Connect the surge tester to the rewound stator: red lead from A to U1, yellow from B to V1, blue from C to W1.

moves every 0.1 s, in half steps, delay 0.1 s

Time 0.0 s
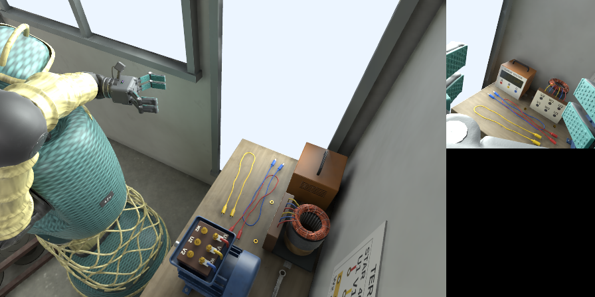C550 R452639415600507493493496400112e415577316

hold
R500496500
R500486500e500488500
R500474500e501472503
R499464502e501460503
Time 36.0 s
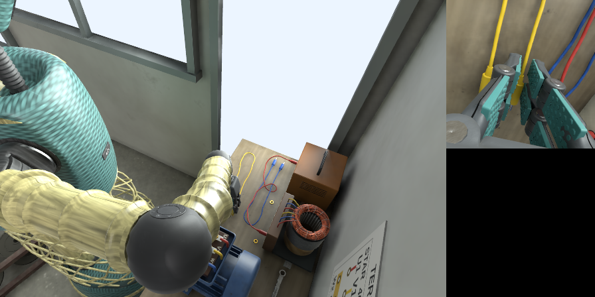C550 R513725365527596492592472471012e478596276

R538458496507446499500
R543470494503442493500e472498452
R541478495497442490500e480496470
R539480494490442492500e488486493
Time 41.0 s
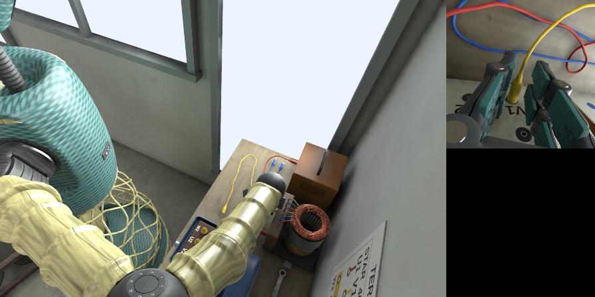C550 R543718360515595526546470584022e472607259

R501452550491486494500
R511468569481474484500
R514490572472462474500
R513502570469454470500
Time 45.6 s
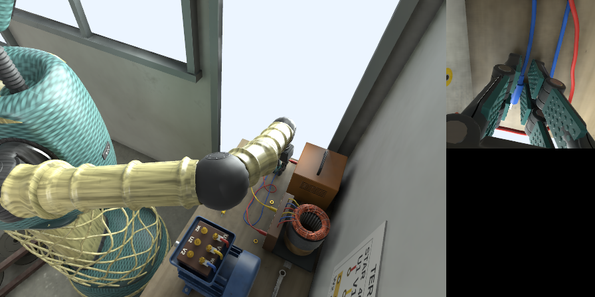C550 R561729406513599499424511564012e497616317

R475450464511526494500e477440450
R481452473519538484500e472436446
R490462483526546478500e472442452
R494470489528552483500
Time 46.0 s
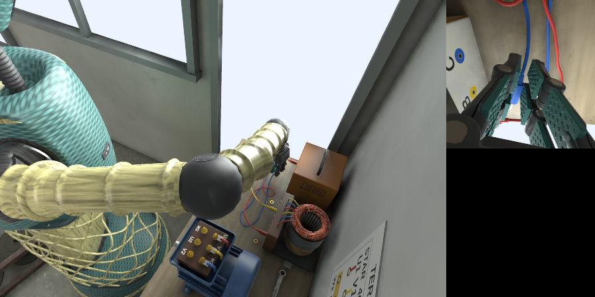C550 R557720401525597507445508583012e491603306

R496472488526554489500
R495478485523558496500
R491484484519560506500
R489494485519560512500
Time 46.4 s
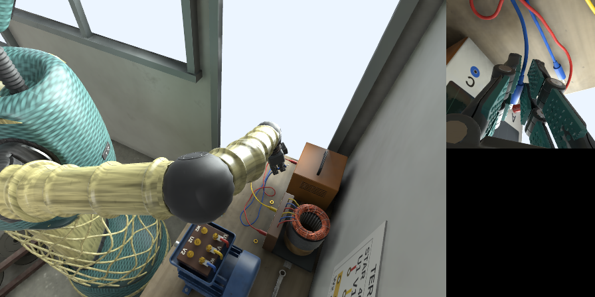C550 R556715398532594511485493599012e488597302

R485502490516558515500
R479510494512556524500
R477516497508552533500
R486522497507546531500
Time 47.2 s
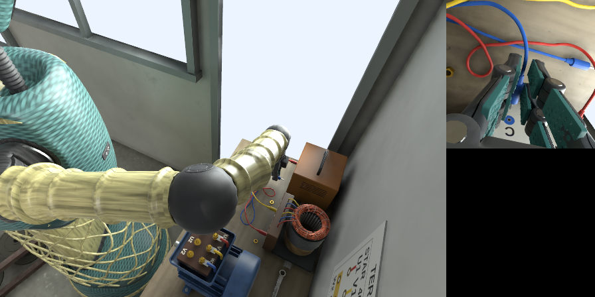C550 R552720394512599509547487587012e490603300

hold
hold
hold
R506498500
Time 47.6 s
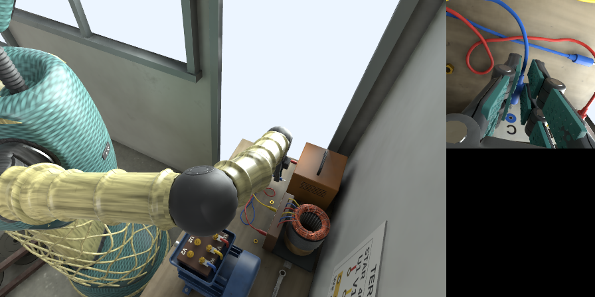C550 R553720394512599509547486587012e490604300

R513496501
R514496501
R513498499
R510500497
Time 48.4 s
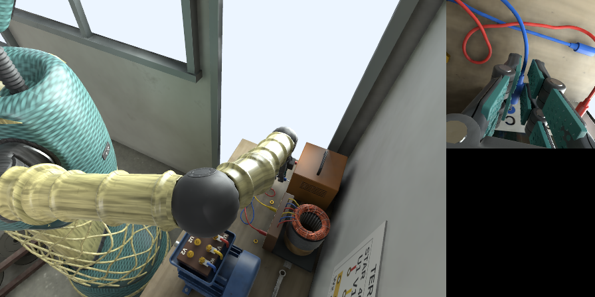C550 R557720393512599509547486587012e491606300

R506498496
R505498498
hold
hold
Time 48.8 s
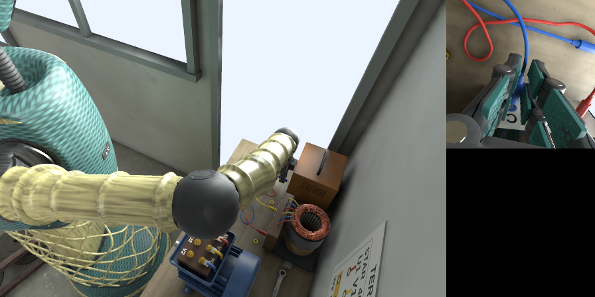C550 R558720392512599509547486587012e491606300

R509498493
R515498489
R518498488
R515498489
hold
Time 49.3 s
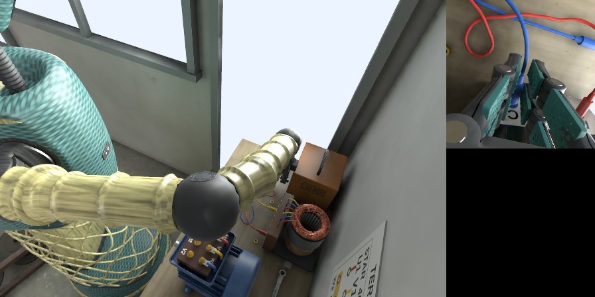C550 R559720391511599510547486587012e491607299

R509500493
hold
hold
R503498497
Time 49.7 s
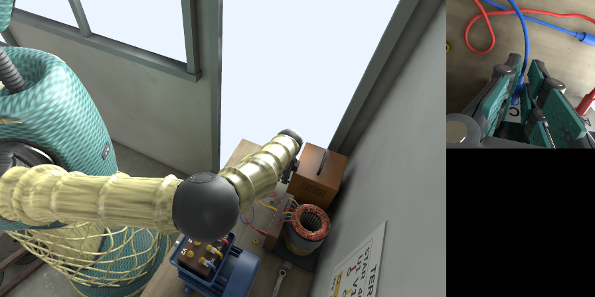C550 R560720391511599510547486587012e491608299

R497498501
hold
hold
R497498501
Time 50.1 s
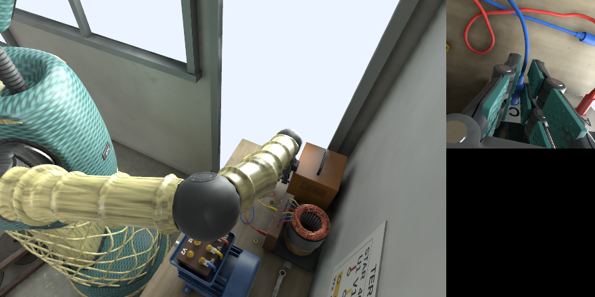C550 R560720391512599509547486587012e491607299

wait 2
R499498502500500500510
R499496502
R494484500
R486470497500502500500
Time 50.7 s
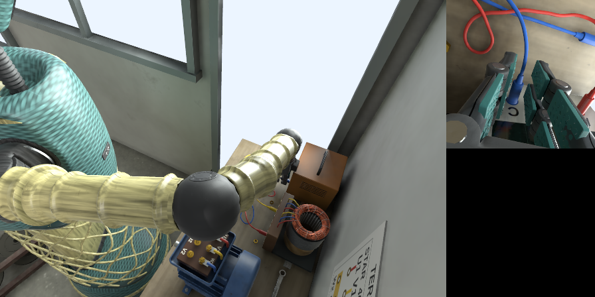C550 R560720391512599509547486587022e491607299

R462454487501508498500e476448480
R435448478501516496500
R422464473504530491500
R423488471506542485503
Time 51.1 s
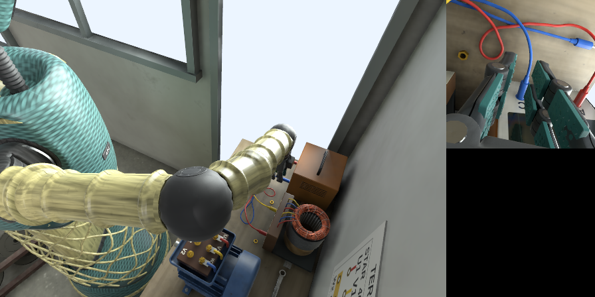C550 R550711388516598509554484582022e484593294

R427502473510548485500e455406516
R430502476513550488500e449386557
R431500474516554493522e446386575
R429500472517558500500e455418549
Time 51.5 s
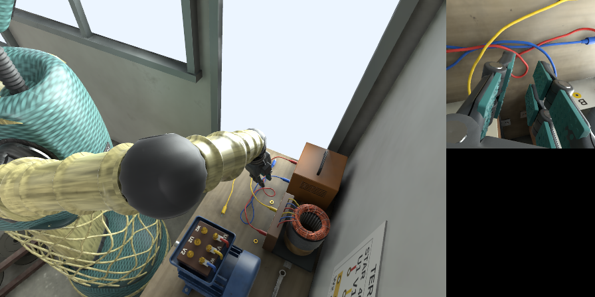C550 R535710382530595509577470557029e473570303

R426500470517562507540e465450516
R426500470516564509531
R425498472512564509540
R422496475502564512528
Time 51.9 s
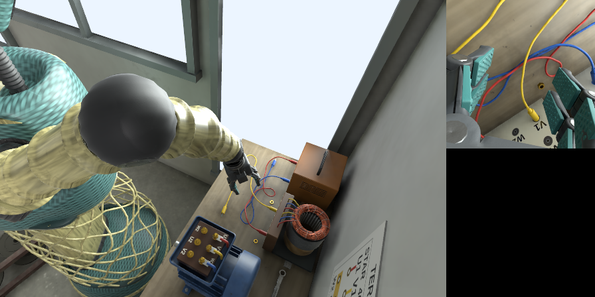C550 R521711377531595508593468518078e467562306

R422496473494562510522
R427500473490554504500
R441504476491542501500
R463510485496526500500
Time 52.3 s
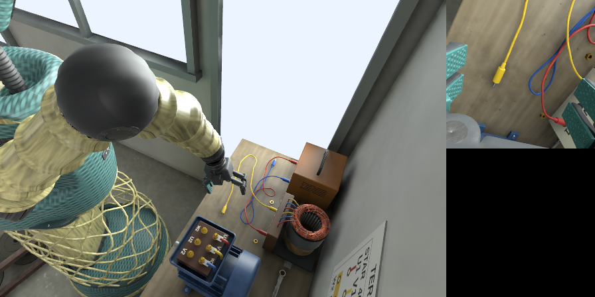C550 R503710370527596493592472473112e462554314

R484514491497514501500
hold
hold
hold
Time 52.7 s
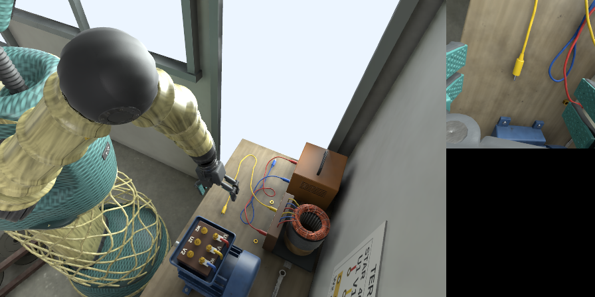C550 R499712369526596489589472464112e462554316

hold
R507512499500500500460
R517526496500500500460
R524548494500500500460
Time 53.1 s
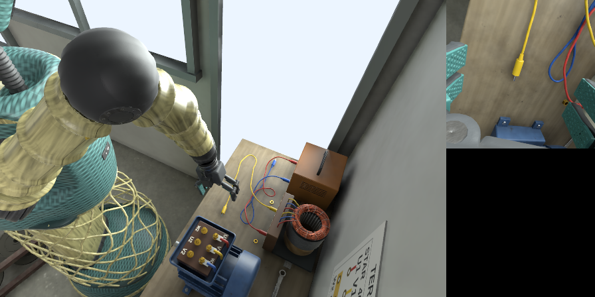C550 R500714369526596489589472464103e464556316

R524566494500500500460
R516556498501500498460
R506536500501500498471
R500524500
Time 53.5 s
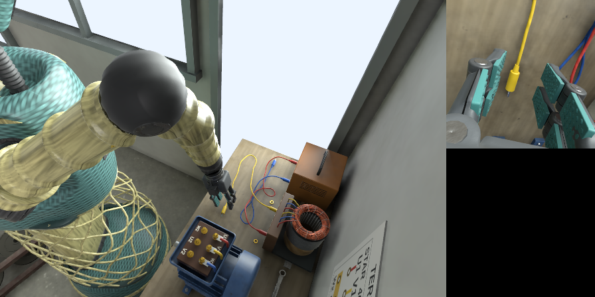C550 R505726368526596489589472464028e472565319

R500522500500500500487
R500520500
R500512500
hold
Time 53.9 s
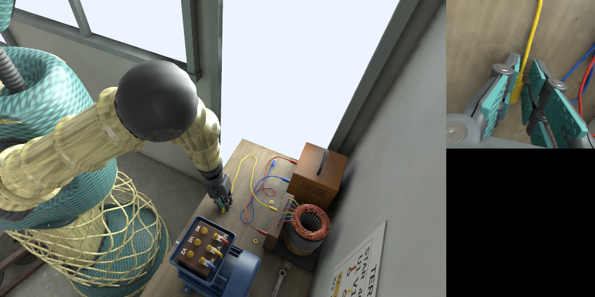C550 R505730368526596489589472464015e475568320

R500504500
hold
R500504500500500500486
hold
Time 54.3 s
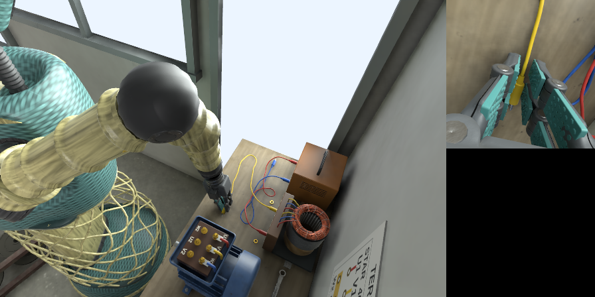C550 R505730368526596489589472464014e475568320

R500502500
hold
hold
hold
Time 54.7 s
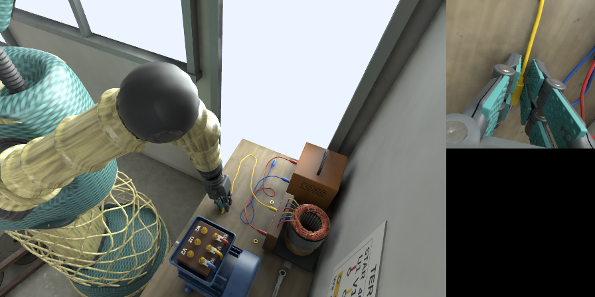C550 R505730368526596489589472464012e475568320

R499490504500498500500
R503474510499492502500
R518454525504474501500
R536444540508454501500
R548450547510444497500
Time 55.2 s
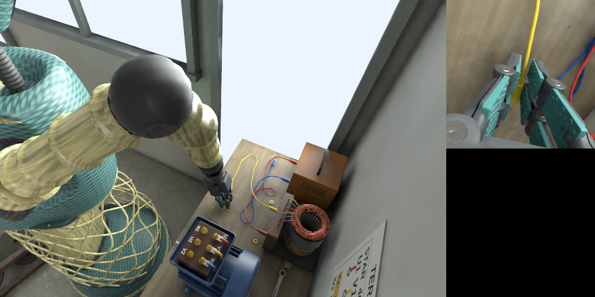C550 R507723371526596494593473477012e470563317

R554458548509442493500
R559466547501442492500
R559470547493442491500
R557476546488442493500
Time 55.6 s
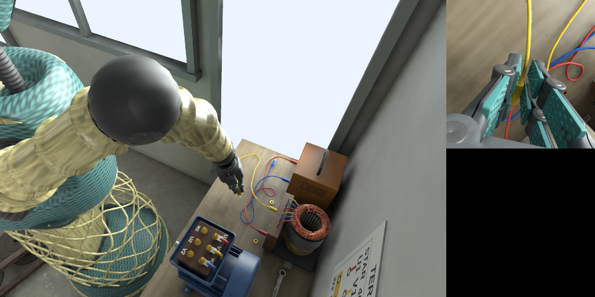C550 R519714381529595509594469517012e469562315

R556478542485442494500
R555482541486442499500e534556453
R553484540486444503500e543574442
R550488537487448512500
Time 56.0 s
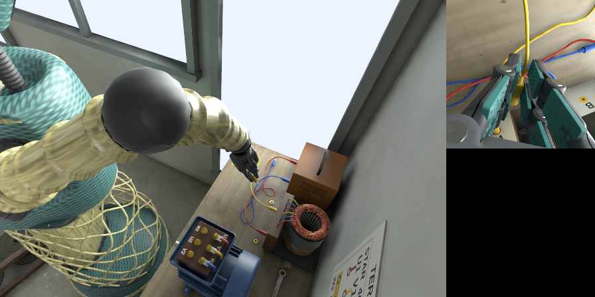C550 R531710391527596510577472558012e476573307

R548488541490450520500
R552490547494456519500
R563492551499460514500
R568504545500472506500
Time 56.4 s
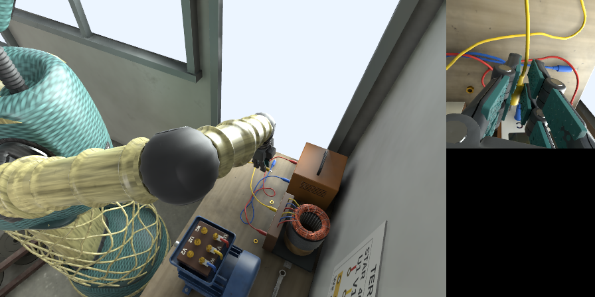C550 R543707400511599511554485583012e486591305

R565524530
R553544513501498498500
R536558497e519540516
R524552494e514530514
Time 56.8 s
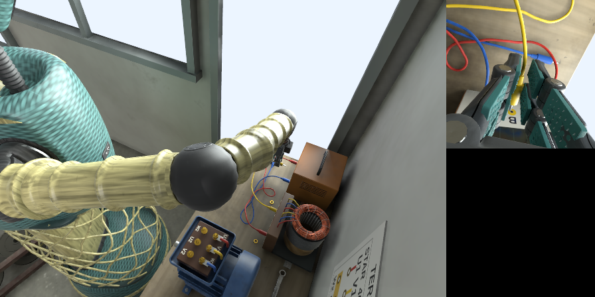C550 R556714404507599512547487587012e492602309

R518534503
R510516506
hold
R501500498
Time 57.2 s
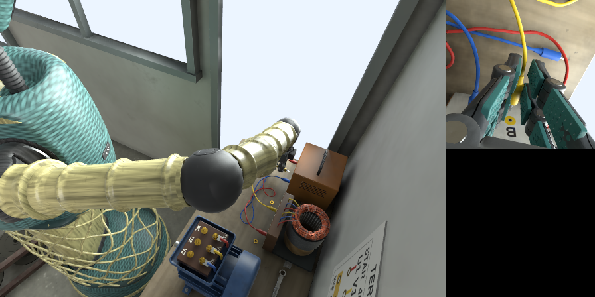C550 R559720405508599512547486587012e493606312

hold
hold
hold
R506496500501500503500
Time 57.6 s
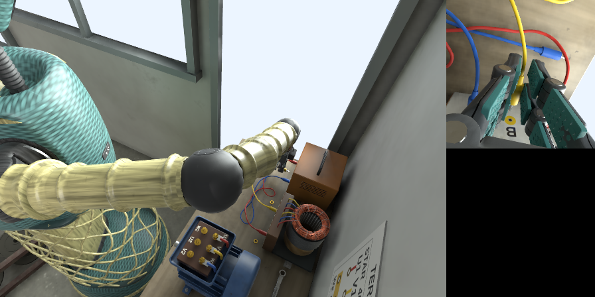C550 R559720405508599512547486587012e493606311

R513494501500500504500
R515498500
R513500499
R510500497
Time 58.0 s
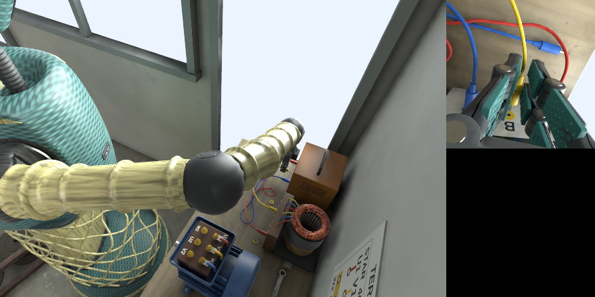C550 R562720404506599512548487587012e494608312

R506500496
R505502498
R507500499
R508500497
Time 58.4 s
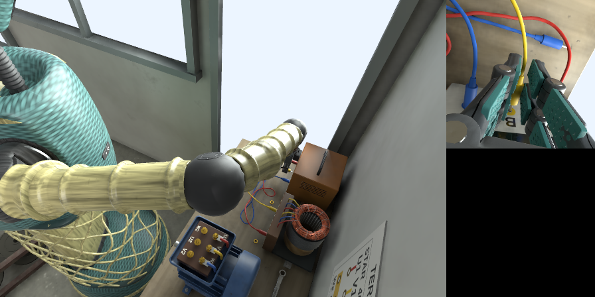C550 R563720404506599512548487587012e494609311

R506498496
R505498498
hold
R503500499
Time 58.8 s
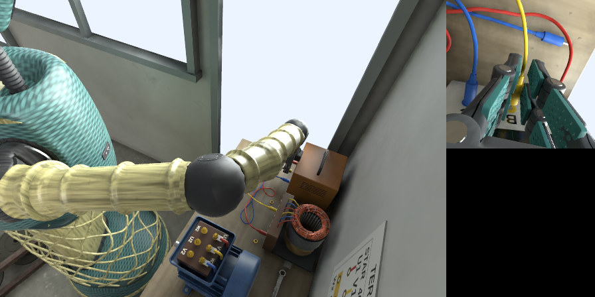C550 R564720403506599512548487587012e494609311

R501500496
R503500497
R509500493
R517498490
R518500488
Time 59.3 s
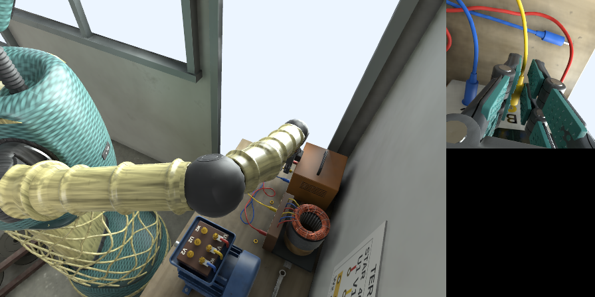C550 R565720403506599512547487587012e495610311

R515500489
R514500491
R509500493
hold
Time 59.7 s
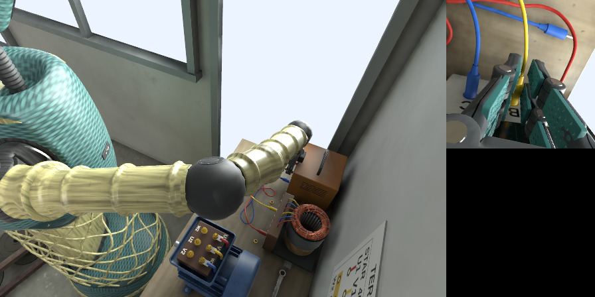C550 R566720402505599512547487587012e495611310

hold
R503500497
R499500502
R497500501
hold
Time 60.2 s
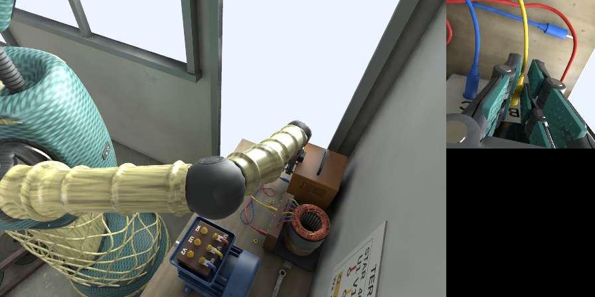C550 R566720402506599512548487587012e495611311

R499498504
hold
hold
R499498502500500500510
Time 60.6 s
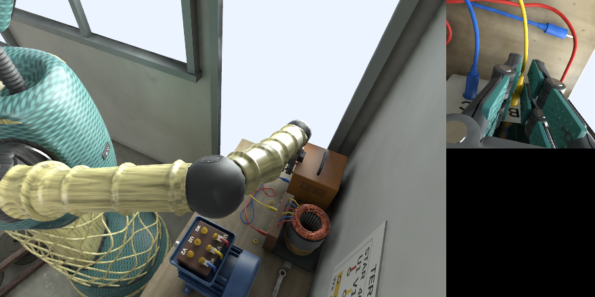C550 R566720402506599512548487587012e495610311

R499496502
R496484500
R491470501501498498500
R479454509499492497500e488462497
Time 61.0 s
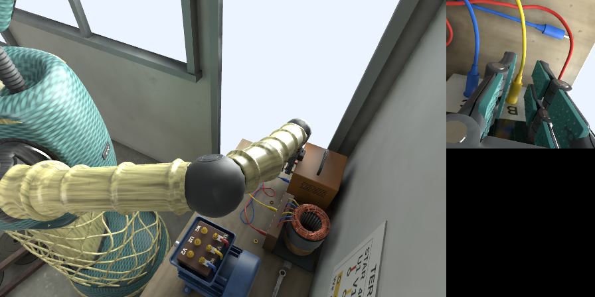C550 R565717402506599512547486587022e494608310

R469450518497484492500e485450505
R471468525493470480500e484450509
R478490522492456467504e483454510
R484502517493450463500e483456510
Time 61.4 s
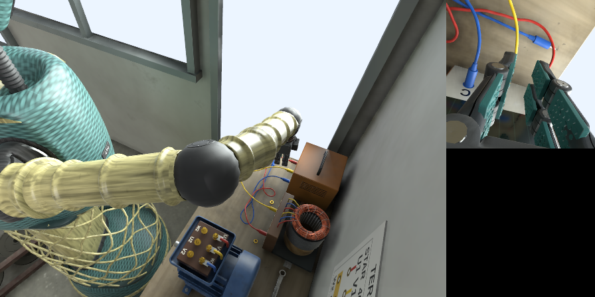C550 R560710407519598510526485596022e490598312

R484500517492446467524
R484498519488444476500
R482500519484440485534
R484502519483440489500
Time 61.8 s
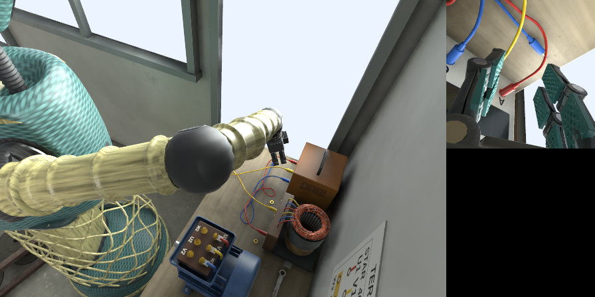C550 R556710411532594513481493598058e489593313

R483500517480440492538
R483498517474442496500
R483498517468446498527e503496536
R483500515462450504500e503494557
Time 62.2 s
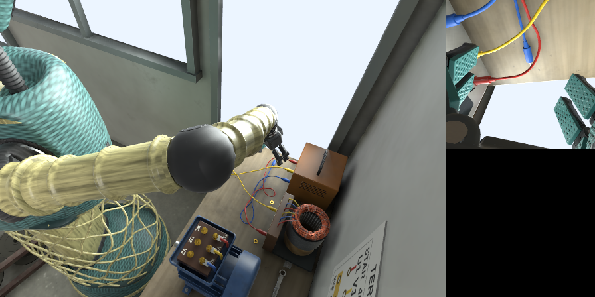C550 R553710414531595509442511580106e489593317

R484500513456456508506
R487502510458462507500
R490506509464468503500
R494508504478478502500
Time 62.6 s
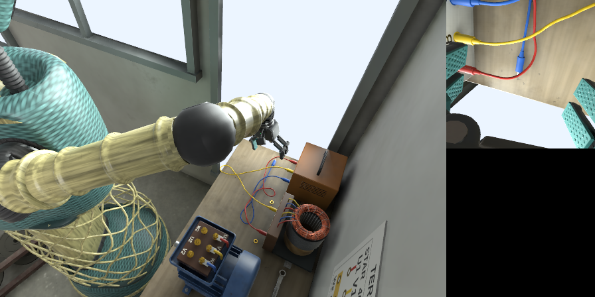C550 R550711416527596489420528553112e490593330

R499510504489488500500
R502506501496496500500
hold
R499498502500500500500
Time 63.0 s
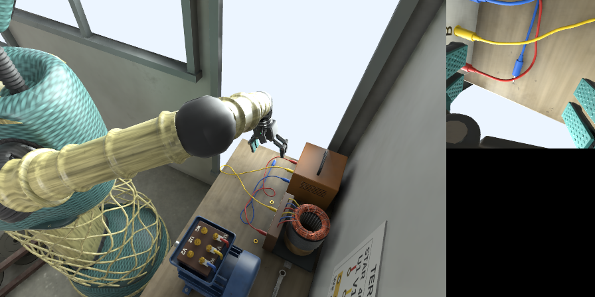C550 R550712417527595485417531547112e490594333

hold
R500500500501500498460
R508506497505498498460
R513508494508498497460
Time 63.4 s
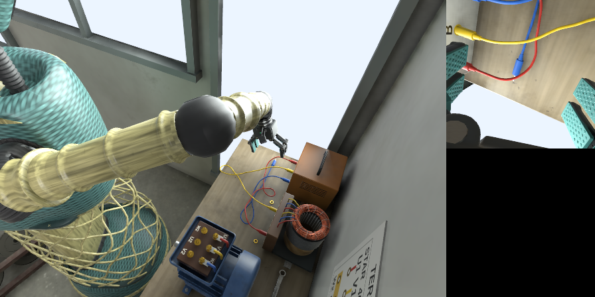C550 R550712417528595486417531547106e490593333

R511506494506498496460
R505504498505498498460
R512514496514496493461
R521526491522492487500
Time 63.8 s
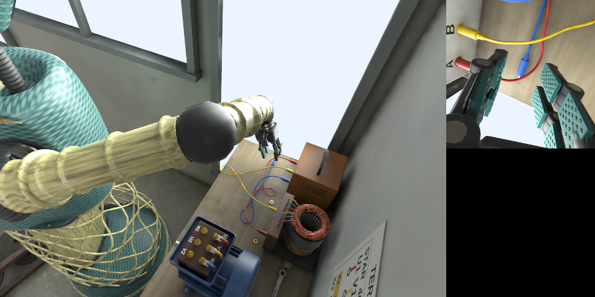C550 R552714416530595491417531547029e491595330

R519532490522492487500
R511532494517494490500
R504530500
R501524498
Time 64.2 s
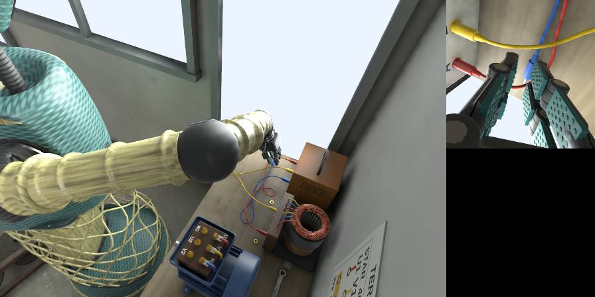C550 R556721415538592506418531547018e492599322

R498520495502500501500
R496516490
R492510488497500501500
R489506489495502502500
